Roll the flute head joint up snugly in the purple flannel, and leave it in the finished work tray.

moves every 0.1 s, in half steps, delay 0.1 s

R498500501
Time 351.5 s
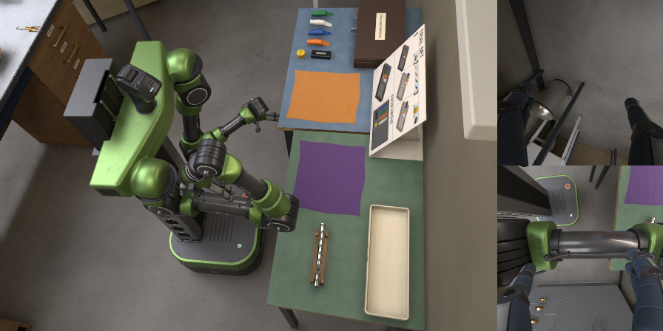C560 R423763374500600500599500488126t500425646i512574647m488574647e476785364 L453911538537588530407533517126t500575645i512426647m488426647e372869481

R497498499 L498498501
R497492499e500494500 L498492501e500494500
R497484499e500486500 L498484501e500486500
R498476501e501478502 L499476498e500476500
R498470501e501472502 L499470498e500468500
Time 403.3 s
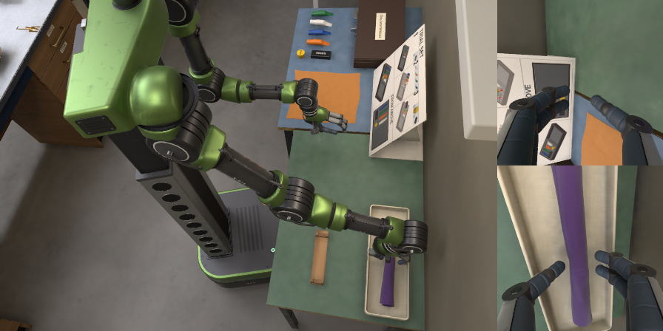C560 R559835339520598498596480482042t500470645i512529647m488529646e487748358 L529822458570570484432572516030t500524645i512477646m488477647e417767482

R459430496504500466500
R430442494504500463500
R401454492504500463500
R388462490504500463500
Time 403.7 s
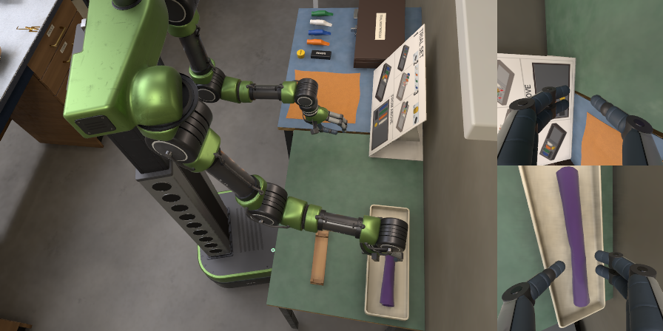C560 R552824338538592499591462481042t500470645i512529647m488529646e467759361 L529822458570570484432572516030t500524645i512477646m488477647e417767482

R397470492503500469500
R417478492501500474500
R451488495
R477496497501500493500
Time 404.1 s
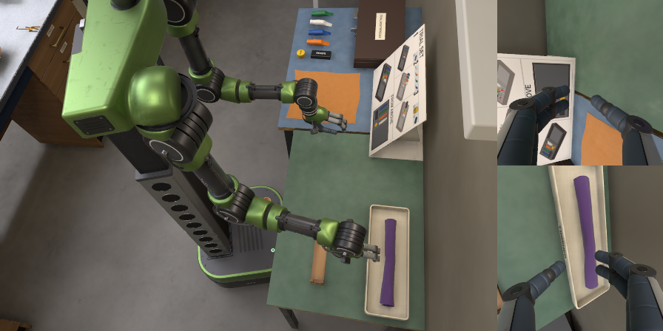C560 R536819337554584501583447481042t500470645i512529647m488529646e443766367 L529822458570569484432572516030t500524645i512477646m488477647e418767482

hold
R498500501
hold
hold
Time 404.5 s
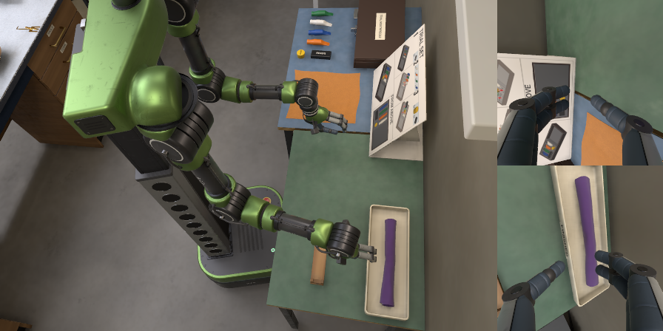C560 R535819337556583501582446481042t500470645i512529647m488529646e439767368 L529822458570570484432572516030t500524645i512477646m488477647e418767482

hold
hold
hold
hold
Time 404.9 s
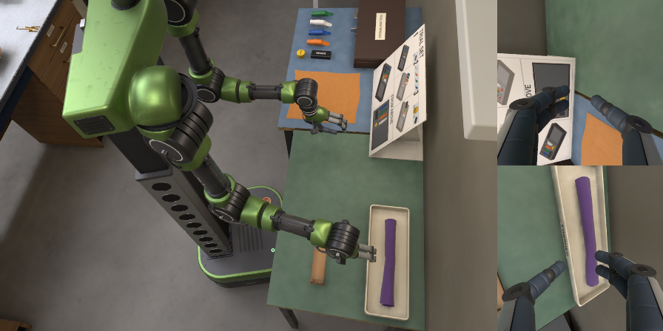C560 R535819337556583501582446481042t500470645i512529647m488529646e439767368 L529822458570570484432572516030t500524645i512477646m488477647e418767482

hold
hold
hold
hold
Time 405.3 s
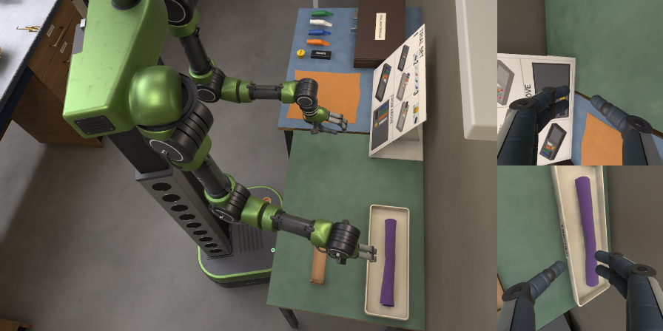C560 R535819337556583501582446481042t500470645i512529647m488529646e439767368 L529822458570570484432572516030t500524645i512477646m488477647e418767482

hold
hold
hold
hold
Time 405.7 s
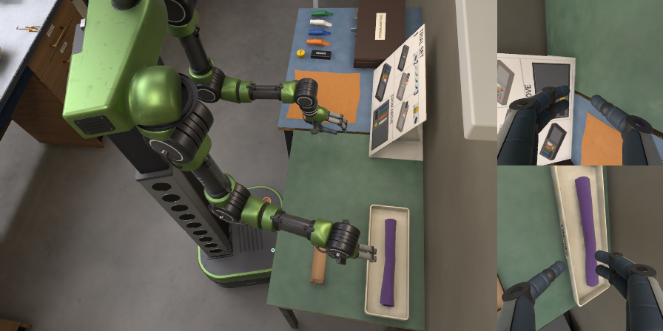C560 R535819337556583501582446481042t500470645i512529647m488529646e439767368 L529822458570570484432572516030t500524645i512477646m488477647e418767482

done
